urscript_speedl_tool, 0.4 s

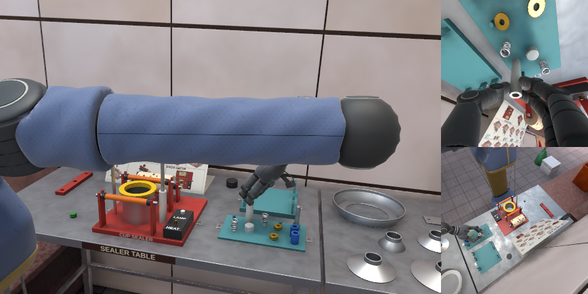R 126 550 1141, -37 86 34, -68 0 -73, 13, tips 0 -18 176, 15 17 178, -15 17 178. Base. Camera 659, 1 32 95, 100 -4 0

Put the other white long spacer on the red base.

speedl(in_tool([-0.049, -0.001, -0.080, 0.00, 0.00, 0.00]), a=5)
rq_move(255)
set_thumb([0.000, 0.006, -0.003])
set_index([0.000, -0.009, -0.001])
set_middle([0.000, -0.008, -0.003])
set_base([0.000, 0.000, 0.000])
